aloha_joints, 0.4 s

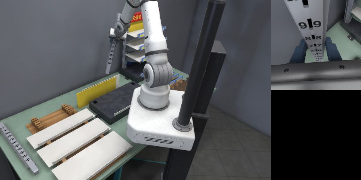R joints 61 27 114 -31 -3 -131, 373 -541 362, 35 -56 -75, -93 -29 -22, 38. Torso joints 569. Base. Camera 103 861 937, 5 -82 -57, -99 -12 8
[1.056, 0.469, 1.993, -0.540, -0.055, -2.292, 0.34, 0.569, 0.000, 0.000, 0.000]

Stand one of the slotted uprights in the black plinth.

[1.296, 0.405, 2.165, -0.798, -0.460, -2.687, 0.00, 0.569, 0.000, 0.000, 0.000]
